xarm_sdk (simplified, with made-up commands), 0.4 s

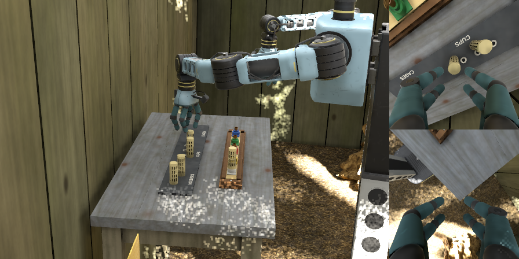R 339 -382 179, 0 0 -100, 86 -50 0, 34, tips 18 -25 131, 19 25 131, -19 25 131, -19 -26 131. L 544 -4 92, 0 0 -100, 34 94 0, 36, tips 19 26 131, 19 -26 131, -19 -26 131, -19 26 131. Base. Camera -30 1675 734, 29 -89 -35, -95 -31 1
right.set_servo_cartesian([338.7, -381.9, 178.6, 179.9, 0.1, 59.7])
right.set_gripper_position(262)
right.move_thumb(18.2, -25.3, 131.2)
right.move_index(18.6, 25.4, 131.1)
right.move_middle(-18.6, 25.3, 131.3)
right.move_ring(-18.6, -25.7, 131.5)
left.set_servo_cartesian([544.0, -4.0, 91.6, 180.0, 0.1, 160.4])
left.set_gripper_position(277)
left.move_thumb(18.8, 26.2, 131.0)
left.move_index(18.6, -26.4, 131.1)
left.move_middle(-18.6, -26.1, 131.0)
left.move_ring(-18.6, 25.9, 131.1)
base.move(0.0, 0.0, 0.0)

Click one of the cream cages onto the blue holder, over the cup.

right.set_servo_cartesian([339.0, -381.7, 178.5, 179.9, 0.1, 59.7])
right.set_gripper_position(268)
right.move_thumb(18.2, -25.3, 131.3)
right.move_index(18.6, 25.3, 131.2)
right.move_middle(-18.6, 25.0, 131.3)
right.move_ring(-18.6, -25.2, 131.4)
left.set_servo_cartesian([544.4, -4.0, 71.0, 180.2, 0.0, 160.4])
left.set_gripper_position(278)
left.move_thumb(18.9, 25.6, 131.0)
left.move_index(18.6, -26.5, 131.1)
left.move_middle(-18.6, -26.3, 130.9)
left.move_ring(-18.6, 26.0, 131.1)
base.move(-0.1, 0.1, 0.0)
